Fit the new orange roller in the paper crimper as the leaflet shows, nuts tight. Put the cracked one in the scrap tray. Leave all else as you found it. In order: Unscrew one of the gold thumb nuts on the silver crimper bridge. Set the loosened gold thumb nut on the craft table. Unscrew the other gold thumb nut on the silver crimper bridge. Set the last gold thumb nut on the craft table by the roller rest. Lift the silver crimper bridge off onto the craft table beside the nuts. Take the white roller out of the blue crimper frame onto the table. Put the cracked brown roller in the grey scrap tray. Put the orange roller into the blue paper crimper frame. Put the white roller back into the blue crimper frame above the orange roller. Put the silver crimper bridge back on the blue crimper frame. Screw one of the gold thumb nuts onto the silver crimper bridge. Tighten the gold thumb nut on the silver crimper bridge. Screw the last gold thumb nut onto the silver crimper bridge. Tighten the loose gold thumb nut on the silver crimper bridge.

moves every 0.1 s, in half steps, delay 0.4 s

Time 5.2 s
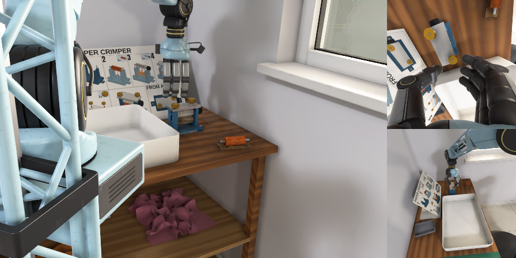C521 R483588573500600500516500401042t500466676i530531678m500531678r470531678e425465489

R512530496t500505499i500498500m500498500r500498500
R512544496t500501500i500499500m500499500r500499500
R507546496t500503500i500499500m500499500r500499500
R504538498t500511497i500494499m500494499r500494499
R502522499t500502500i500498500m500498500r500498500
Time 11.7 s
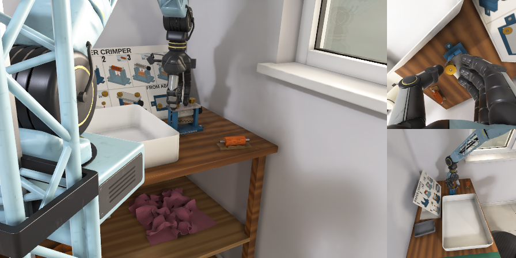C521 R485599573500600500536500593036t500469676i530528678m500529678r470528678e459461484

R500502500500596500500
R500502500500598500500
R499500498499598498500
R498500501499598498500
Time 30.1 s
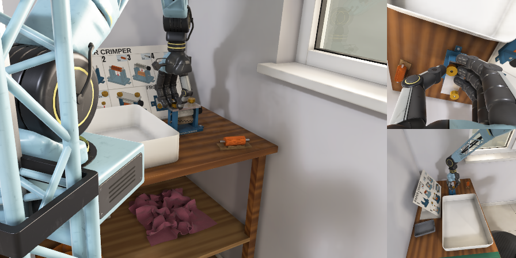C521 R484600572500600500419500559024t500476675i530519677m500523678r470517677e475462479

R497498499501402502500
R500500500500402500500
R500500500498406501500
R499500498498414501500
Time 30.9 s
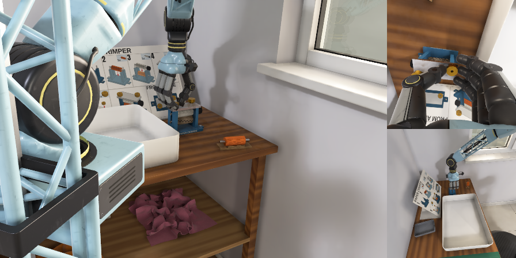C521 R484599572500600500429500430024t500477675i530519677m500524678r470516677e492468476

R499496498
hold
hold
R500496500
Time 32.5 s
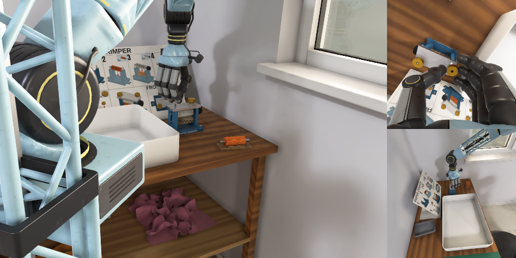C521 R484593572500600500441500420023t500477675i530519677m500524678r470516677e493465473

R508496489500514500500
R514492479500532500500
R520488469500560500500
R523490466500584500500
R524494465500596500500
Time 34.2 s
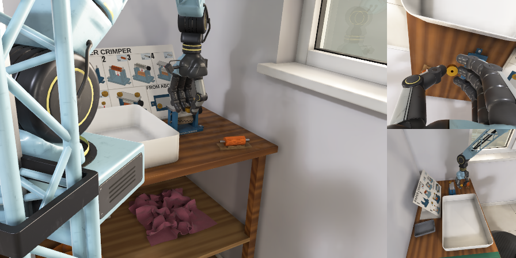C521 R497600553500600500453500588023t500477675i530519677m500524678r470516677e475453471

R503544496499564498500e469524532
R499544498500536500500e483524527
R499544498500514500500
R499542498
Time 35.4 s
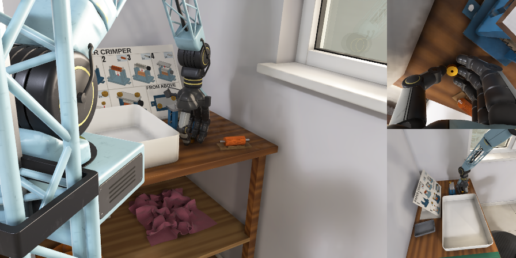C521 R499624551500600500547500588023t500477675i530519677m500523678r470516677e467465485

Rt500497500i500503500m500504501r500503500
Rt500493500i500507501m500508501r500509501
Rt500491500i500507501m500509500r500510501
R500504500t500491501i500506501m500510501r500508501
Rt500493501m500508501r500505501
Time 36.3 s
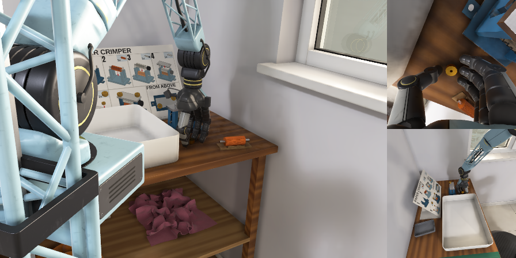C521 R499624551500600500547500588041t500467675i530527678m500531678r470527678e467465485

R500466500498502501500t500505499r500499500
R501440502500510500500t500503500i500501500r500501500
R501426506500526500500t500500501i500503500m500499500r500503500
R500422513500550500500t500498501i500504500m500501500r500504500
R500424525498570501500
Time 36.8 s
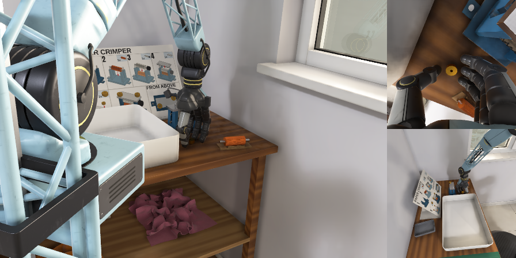C521 R498623551500600500547500588042t500467675i530528678m500532678r470528678e467463483

R499428537497582499500
R499436546497590499500
R499448557499592498500
R501458565499592498500
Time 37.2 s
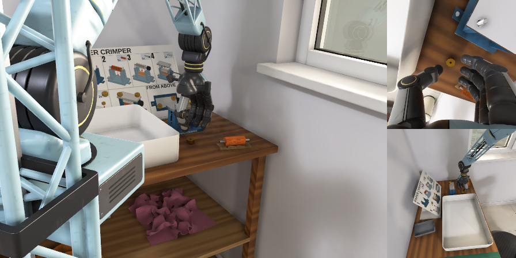C521 R499607553500600501569500573040t500467676i530531678m500531678r470531678e460456479

R501470570500590500500
R500480572500588500500
R502490572499586498500
R499496571501586497500
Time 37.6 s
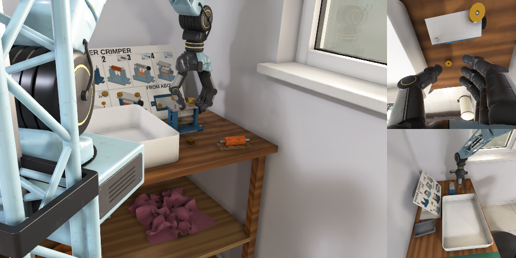C521 R499594563500600500599500516042t500467676i530531678m500532678r470532678e450459483

R500502561501588497500
R501504549502588499500
R500506538502588499500
R500504530502586499500
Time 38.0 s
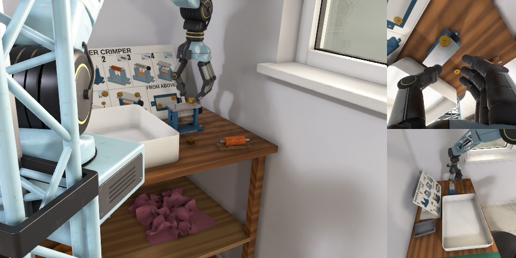C521 R499590578500600499588500453042t500467676i530531678m500532678r470532678e444469492

R500504521500572500500
R500502513500552500500
R499502507500530500500
hold
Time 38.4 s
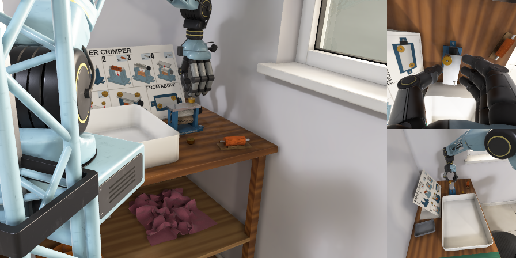C521 R499591588500600500543500410042t500467676i530531678m500532678r470532678e440479499

R502500499
hold
hold
hold
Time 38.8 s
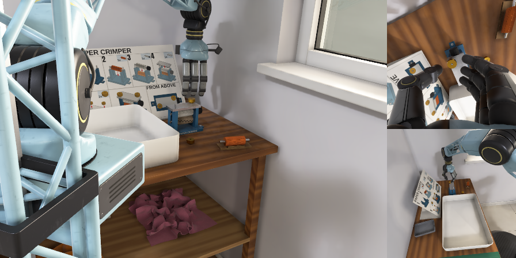C521 R498591591500600500510500401042t500467676i530531678m500532678r470532678e439482500

R502512499t500501500
R504524498t500504499i500498500m500498500r500498500
R504532498t500501500i500499500m500499500
R502532499t500503500i500499500m500499500
R499526498t500511497i500494499m500494499r500494499
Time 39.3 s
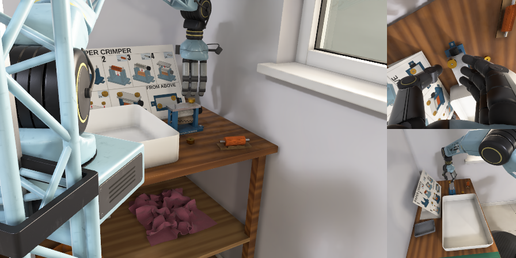C521 R499592591500600500511500401042t500467676i530531678m500532678r470532678e439483501

R499516498t500503500i500497500m500497500r500497500
R500506500t500504500i500496500m500495500r500495500
R500502500t500497502i500496501m500496501r500496501
Rr500496500
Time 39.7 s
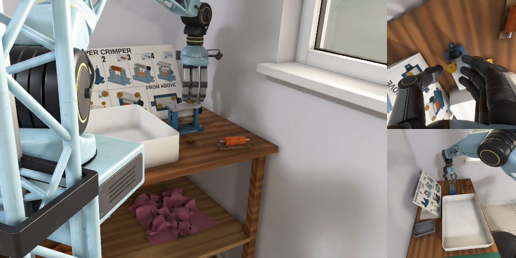C521 R499598591500600499511500401038t500470676i530530678m500531678r470530678e439485502

Rt500498500i500495500m500495500r500495500
Rt500507498i500497499m500497499r500496499
Rt500519494i500492497m500492497r500492497
Rt500527489i500488495m500487495r500488495
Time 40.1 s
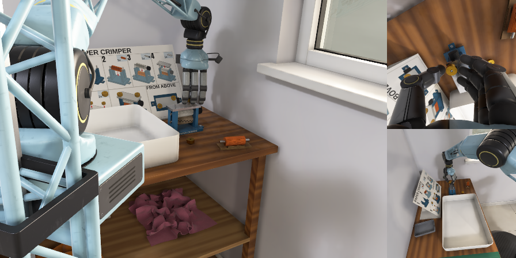C521 R499600591500600500511500401029t500473676i530525678m500525678r470524678e439486502

Rm500486495
R500498496500492500500t500518493i500495499m500486496r500495499
R500498496500466500500t500514495i500500501r500500501
R500498496500438500500t500512496i500502502m500487496r500502502
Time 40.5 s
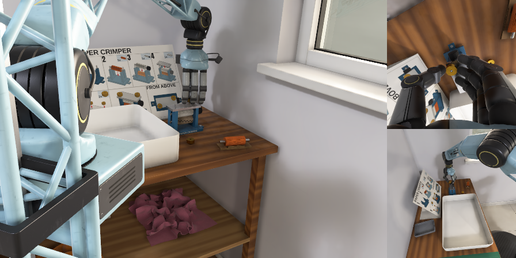C521 R499600591500600500511500401023t500477675i530518676m500523678r470517676e439486502

R502498495500418500500t500511496i500503501m500489497r500503501
R502498495501408502500t500508497i500503501m500491497r500503501e521482489
R502498495501404502500t500507498i500504501m500492498r500504501
R503498496500404500500t500506498m500491498
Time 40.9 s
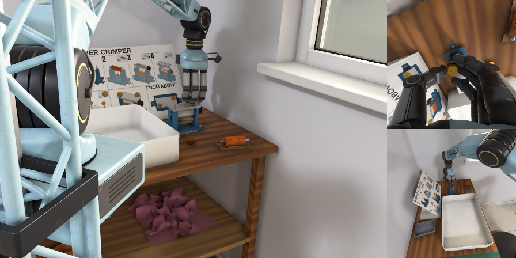C521 R499600591500600500527500404022t500479675i530512675m500524678r470511674e441485502

R504498495500404500500
R503498496500404500500m500492498
R503498496501406502500t500508498m500491498
R504498498501406502500t500509497
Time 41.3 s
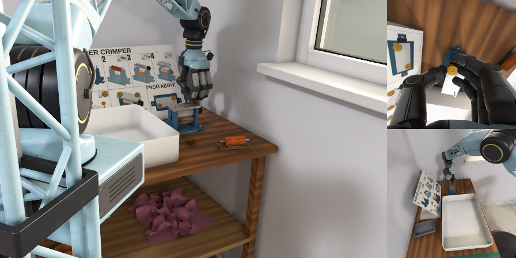C521 R499600591500600500580500440023t500478675i530515676m500524678r470514676e446481500

R505498497500404500500
R505500497500404500500
R504500498500406500500t500508497m500492497
R504498500498406501500
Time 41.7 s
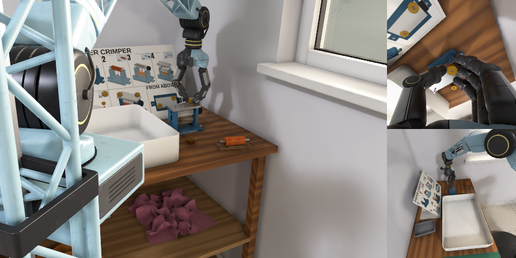C521 R498599591500600500600500504023t500477676i530516676m500523679r470516676e453478497

R504498500498404501500t500507498m500493498
R504498500501404502500t500508498
R506498499501404502500
R504498500500402500500
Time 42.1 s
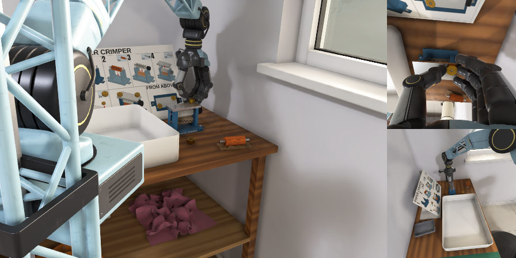C521 R498600590500600500574500567023t500477676i530516676m500523679r470516676e459477495

R503498501500402500500
R503498501501402502500t500507498i500501501r500501501
R503498501501400502500t500506498m500493498
R503498501500400500500t500505498i500501501m500495498r500501501
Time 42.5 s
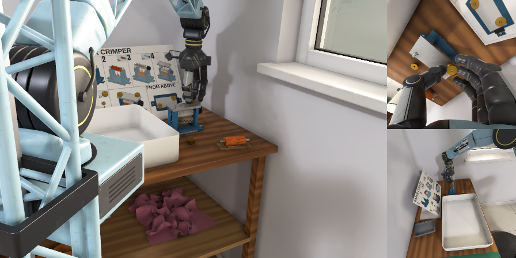C521 R498600590500600500514500599023t500477676i530516676m500523679r470516676e467476493

R503498501500400500500t500504498i500501500r500501500
R503498501500402500500i500501500r500501500
R501498502500406500500t500503499m500494498
R500498500500406500500t500505499m500492498
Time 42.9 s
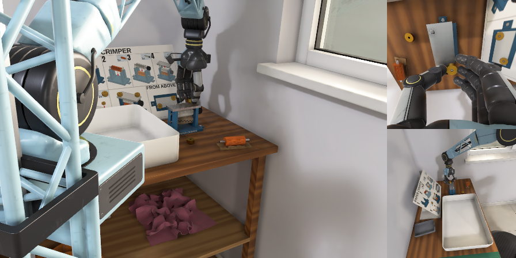C521 R498599590500600500446500584023t500477676i530517677m500523679r470517677e474476491

R500498500501406502500t500507498i500498500m500491498r500498500
R500498500501406502500t500508497
R500500500500406500500m500491497
R499500498498408501500t500506498m500493498
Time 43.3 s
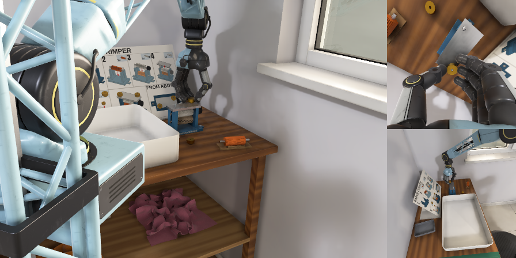C521 R499599590500600500404500529023t500477676i530518677m500524678r470517677e481477489

R499498498498414501500t500502499m500497499
R499498498500424500500t500500501i500501500m500501500r500501500
R499498498500448500500t500499500i500502500r500502500
R499500498500476500500m500501500
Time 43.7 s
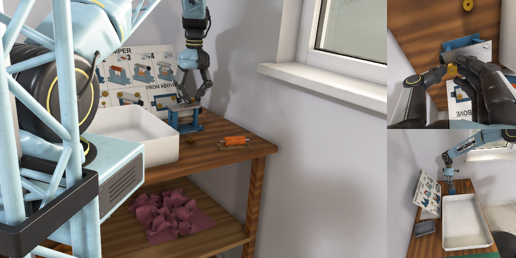C521 R499599590500600500408500461022t500478675i530517677m500523679r470516677e488480487

R500502500500514500500t500500499i500502500m500501500r500502500
R500500500500550500500t500498500i500503500m500502500r500503500
R498500501500576500500t500494500i500507501m500505500r500507501
R498500501500588500500t500493500i500508501r500509501
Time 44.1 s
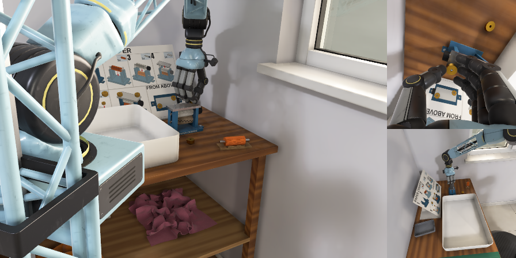C521 R499599590500600500436500423026t500476676i530518677m500525679r470517677e492481486

R500500500500592500500t500495500i500507501m500502499r500508501
R502498499502594499500t500498500
R502498499502594499500
R500498500500594500500
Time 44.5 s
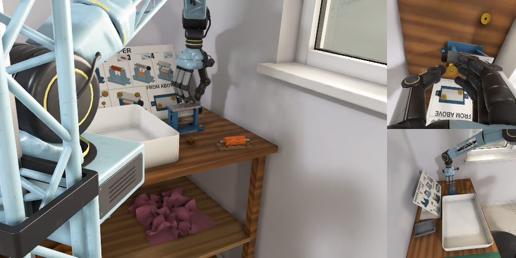C521 R498599590500600500411500454032t500472676i530522678m500528679r470522677e487479487

R500502500500594500500i500501500r500501500
R500502500500594500500
R499498498500592500500
R500498500499592498500e459496513
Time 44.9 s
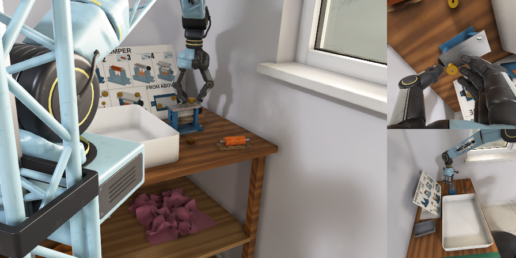C521 R499599590500600500402500520036t500469676i530528678m500529678r470528678e481477489

R500500500499596498500
R498500501500598500500
R500500500500598500500
R502500499500596500500
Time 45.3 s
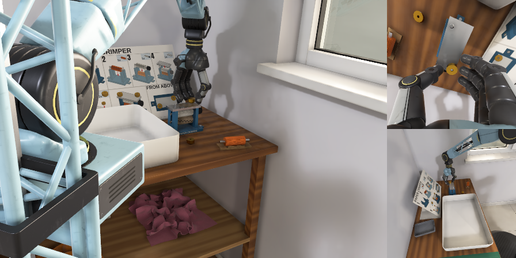C521 R499599590500600500437500578036t500469676i530528678m500529678r470528678e474476491

R498500501500596500500
R500500500499594498500
R502500499499594498500
R500502500500594500500
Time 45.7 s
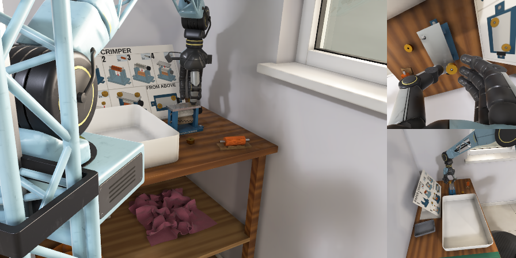C521 R499599590500600500504500600036t500469676i530528678m500529678r470528678e466476493

R500500500500594500500
R500500500499594498500
R498500501499592498500
R499502498499592498500
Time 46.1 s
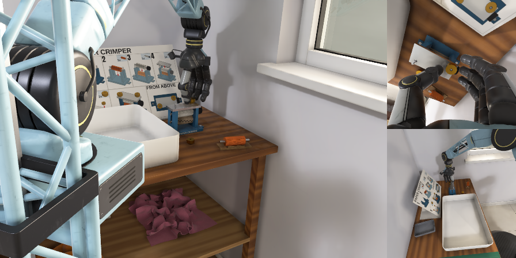C521 R499599590500600500567500574036t500469676i530528678m500529678r470528678e460477495

R502500499500594500500
R500500500502594499500e463512511
R500500500501594497500
R497500499499594498500
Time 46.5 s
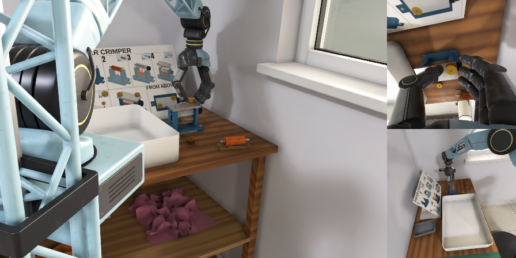C521 R499599591500600500599500515036t500469676i530528678m500529678r470528678e453479498

R500500500500592500500
R502502499500592500500
R500500500499592498500t500502500i500497500m500498500r500498500
R501500502499584498500t500505500i500495500m500495500r500495500
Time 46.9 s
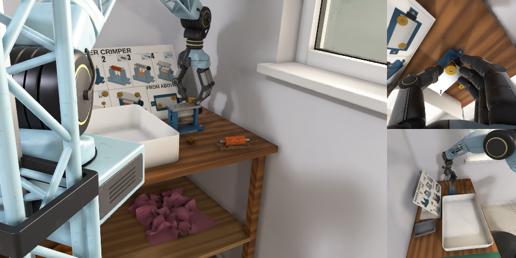C521 R499599591500600500586500449036t500469676i530528678m500529678r470528678e445481500

R500500500500570500500t500505500i500495500r500495500
R500500500500540500500t500505500i500495500m500495500r500495500
R500500500500514500500t500505500i500496500m500495500r500495500
R500500500t500507498i500496499m500496499r500496499
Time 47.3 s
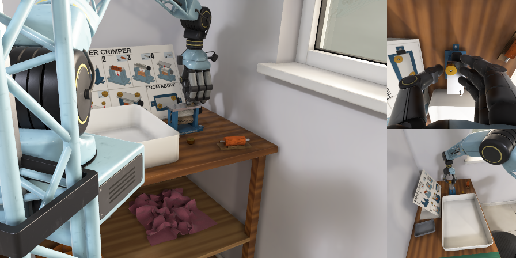C521 R499599591500600500535500406034t500470676i530527678m500528678r470528678e440485502

Rt500516494i500492497m500492497r500493497
R500500500500492500500t500520491i500491496m500489496r500491496
R500500500500466500500t500516494i500494498m500490497r500494498
R501498497500440500500i500497500m500488497
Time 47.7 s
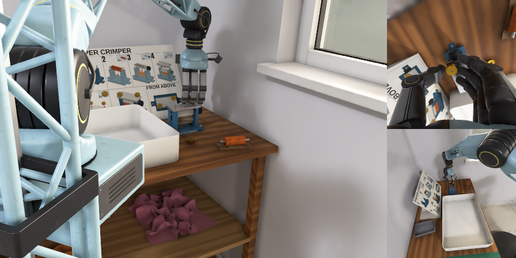C521 R499600591500600500510500401024t500475676i530521678m500523678r470521678e439486502

R500498496500420500500t500512496
R502498495500408500500t500511497i500500501m500489497r500501501
R503498496501404502500t500509497i500502500m500491497
R503498496501404502500t500508497i500502501m500492498r500502501e527484490
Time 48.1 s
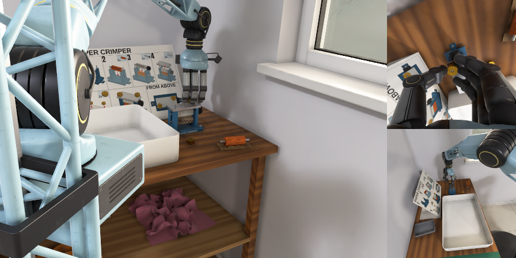C521 R499600591500600500526500403022t500479675i530513675m500524678r470513675e441485502

R503498496500404500500t500506498i500503501m500494498r500503501
R503498496500404500500t500505498i500503501r500503501
R504498498501404502500t500504498r500503501
R504498498501404502500
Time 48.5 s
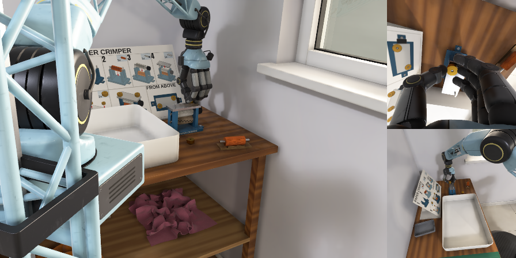C521 R499600591500600500579500439022t500478675i530514676m500523678r470514676e446481500

R504498498500406500500t500507498
R504498498500406500500t500510497i500499500m500493499r500498500
R504498498500404500500t500512496i500498499m500492498r500497499
R504498498501404502500t500511496
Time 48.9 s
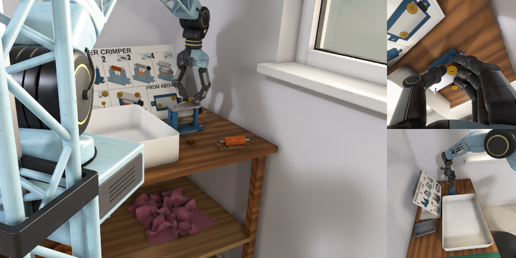C521 R499600591500600500600500503023t500476676i530516677m500523678r470517677e452479497

R504498500501404502500
R504498500500404500500t500508497m500492498r500501500
R504498500500404500500t500508498i500500501
R503498501498402501500i500501501m500493498
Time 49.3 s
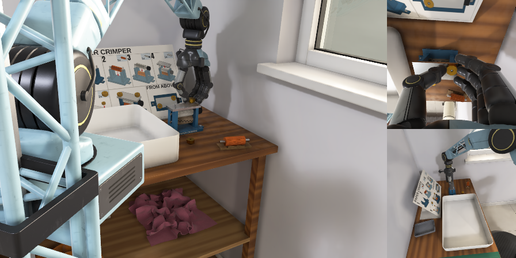C521 R498600590500600500575500566022t500477675i530516676m500523678r470516676e459477495

R503498501498400501500t500507498
R503498501500400500500m500494498
R503498501501402502500t500505498i500501500
R503498501501400502500r500501501
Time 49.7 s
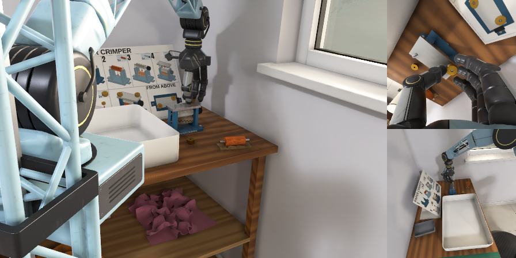C521 R498600590500600500516500599023t500477676i530515677m500523678r470516676e466476493

R503498501500400500500t500504499r500502501
R501496502500402500500
R501498502500404500500i500501500
R501498502501406502500t500505498
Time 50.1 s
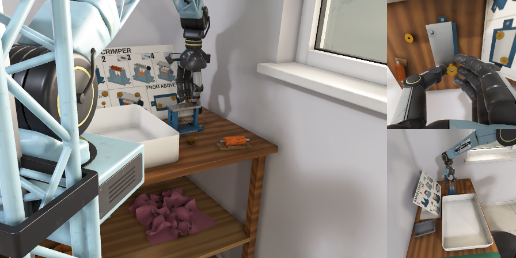C521 R499600590500600500448500585023t500477676i530516677m500523678r470516676e474476491

R500498500500406500500
R500498500500406500500
R500498500500406500500
R500498500498406501500t500506498i500499500r500499500
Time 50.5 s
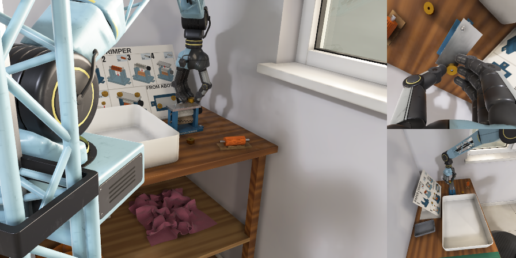C521 R499599590500600500405500530023t500477676i530517677m500523678r470518677e481477488

R500498500498412501500t500503499m500497499
R499498498500424500500t500499500i500501500m500500501r500501500
R499498498501446502500m500501500
R499498498501474502500t500499500i500502500r500502500
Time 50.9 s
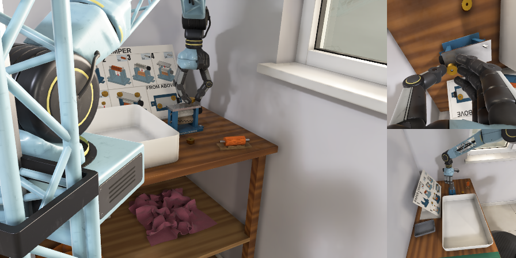C521 R499599590500600500407500463023t500477676i530517677m500523678r470518677e488480487

R498500501500510500500t500499500i500502500m500501499r500502500
R498500501500546500500t500498500i500502500m500502500r500502500
R498500501500572500500t500494500i500506500m500505500r500506500
R502500499500588500500t500494500i500508501r500508501
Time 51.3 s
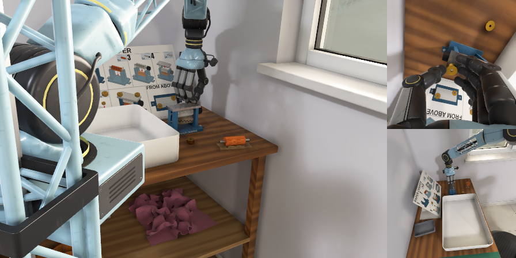C521 R499599590500600500435500424026t500475676i530518677m500524679r470518677e492481485

R502500499500594500500t500496500i500507501m500502500
R500500500500594500500i500505501
R500500500499592498500r500502500
R500498500499592498500
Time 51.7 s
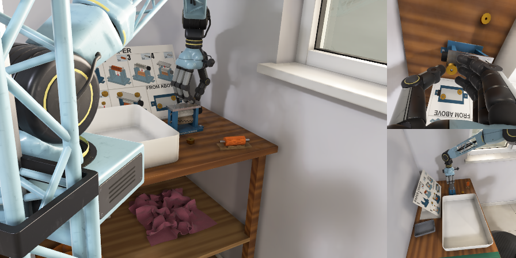C521 R498599590500600500412500452032t500472676i530522677m500528678r470523677e488479487

R500500500500594500500
R502500499500596500500
R499500498500596500500
R498500501499596498500e456494512
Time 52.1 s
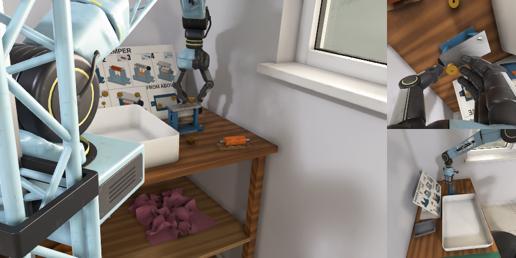C521 R499599590500600500402500518036t500469676i530528678m500529678r470528678e481477489

R500500500499596498500
R500500500499598498500
R501500497500598500500
R500498500502598499500
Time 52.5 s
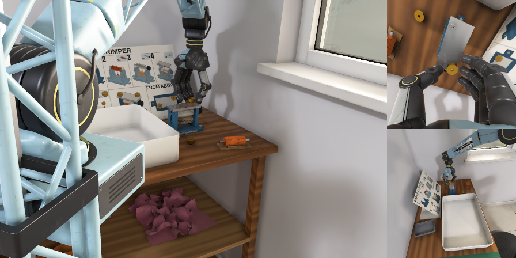C521 R499599590499600500437500578036t500469676i530528678m500529678r470528678e474476491

R500500500500596500500
R498500501499594498500
R500502500499594498500
R500500500500594500500
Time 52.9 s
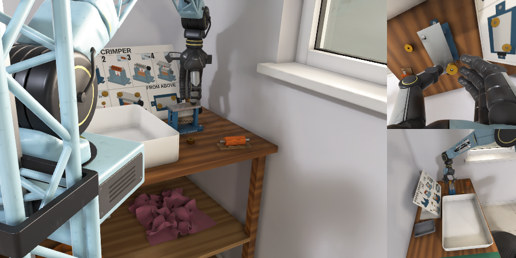C521 R499599590500600500503500600036t500469676i530528678m500529678r470528678e466476493

R500500500500594500500
R502500499499594498500
R497500499499592498500
R500500500499592498500
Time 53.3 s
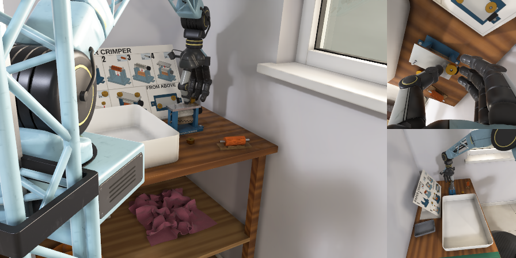C521 R499599590500600500567500574036t500469676i530528678m500529678r470528678e459477495

R502502499500594500500
R500502500502594499500
R500500500501594497500
R500498500499592498500e461518512
